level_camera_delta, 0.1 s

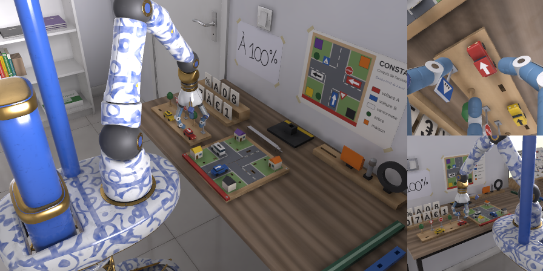R -41 742 1153, 4 100 7, -89 0 45, 59, tips 0 -37 146, 32 19 146, -33 19 147. Base. Camera 827, 0 57 82, 100 0 0

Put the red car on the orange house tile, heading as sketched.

R496507510502498500500t500500500i499500500m500500500 B500500500
